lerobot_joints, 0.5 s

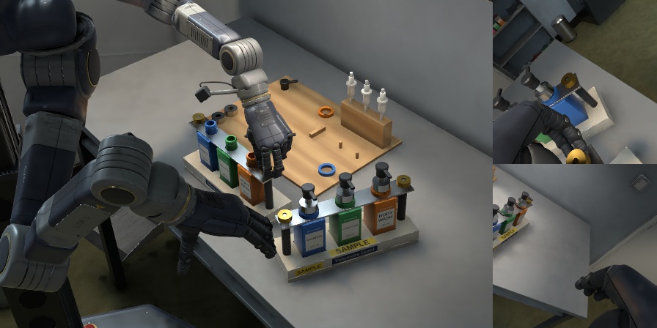R joints 107 57 -40 99 81 -108 -35, 271 -521 384, 0 0 -100, 98 20 0, 96, tips 15 -12 123, 21 106 124, 4 106 125, -13 107 122, -28 104 102. L joints 24 51 -92 87 60 -51 -14, 418 -66 145, 0 1 -100, -25 97 1, 19, tips 16 -29 124, 24 -63 125, 5 -64 125, -10 -40 59, -21 -40 54. Torso joints 704. Base. Camera 212 -1287 1160, 10 77 -63, 98 -19 -7
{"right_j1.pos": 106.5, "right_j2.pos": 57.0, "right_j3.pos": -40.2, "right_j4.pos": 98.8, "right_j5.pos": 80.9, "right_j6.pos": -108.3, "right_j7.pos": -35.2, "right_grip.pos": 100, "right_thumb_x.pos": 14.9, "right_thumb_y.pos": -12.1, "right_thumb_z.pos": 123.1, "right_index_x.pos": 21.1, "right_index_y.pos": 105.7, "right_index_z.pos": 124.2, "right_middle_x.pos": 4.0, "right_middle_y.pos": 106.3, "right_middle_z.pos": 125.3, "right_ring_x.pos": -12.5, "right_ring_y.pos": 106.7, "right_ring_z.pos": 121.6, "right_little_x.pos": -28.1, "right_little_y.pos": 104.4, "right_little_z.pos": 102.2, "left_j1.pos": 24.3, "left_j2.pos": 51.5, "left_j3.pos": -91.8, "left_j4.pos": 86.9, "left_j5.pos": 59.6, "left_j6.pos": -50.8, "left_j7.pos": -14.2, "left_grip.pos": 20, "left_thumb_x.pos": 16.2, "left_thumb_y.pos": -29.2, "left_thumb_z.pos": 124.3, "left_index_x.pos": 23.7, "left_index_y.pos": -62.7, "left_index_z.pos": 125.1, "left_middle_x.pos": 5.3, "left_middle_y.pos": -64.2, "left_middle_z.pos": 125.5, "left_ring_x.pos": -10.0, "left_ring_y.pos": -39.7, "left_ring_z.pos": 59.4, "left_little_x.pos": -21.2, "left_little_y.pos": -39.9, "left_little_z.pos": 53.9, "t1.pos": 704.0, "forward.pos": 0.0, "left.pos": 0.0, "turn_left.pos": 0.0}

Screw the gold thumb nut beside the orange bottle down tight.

{"right_j1.pos": 106.5, "right_j2.pos": 57.0, "right_j3.pos": -40.2, "right_j4.pos": 98.7, "right_j5.pos": 80.9, "right_j6.pos": -108.3, "right_j7.pos": -35.2, "right_grip.pos": 100, "right_thumb_x.pos": 14.9, "right_thumb_y.pos": -12.0, "right_thumb_z.pos": 123.1, "right_index_x.pos": 21.1, "right_index_y.pos": 105.6, "right_index_z.pos": 124.3, "right_middle_x.pos": 3.9, "right_middle_y.pos": 106.3, "right_middle_z.pos": 125.3, "right_ring_x.pos": -12.6, "right_ring_y.pos": 106.7, "right_ring_z.pos": 121.6, "right_little_x.pos": -28.2, "right_little_y.pos": 104.3, "right_little_z.pos": 102.2, "left_j1.pos": 6.6, "left_j2.pos": 60.1, "left_j3.pos": -82.6, "left_j4.pos": 58.7, "left_j5.pos": 98.0, "left_j6.pos": -74.6, "left_j7.pos": -85.5, "left_grip.pos": 5, "left_thumb_x.pos": 15.3, "left_thumb_y.pos": -34.1, "left_thumb_z.pos": 123.2, "left_index_x.pos": 23.7, "left_index_y.pos": -60.7, "left_index_z.pos": 124.1, "left_middle_x.pos": 5.3, "left_middle_y.pos": -61.1, "left_middle_z.pos": 124.5, "left_ring_x.pos": -9.5, "left_ring_y.pos": -40.8, "left_ring_z.pos": 57.1, "left_little_x.pos": -21.4, "left_little_y.pos": -40.8, "left_little_z.pos": 51.5, "t1.pos": 703.9, "forward.pos": -0.1, "left.pos": 0.0, "turn_left.pos": 0.0}
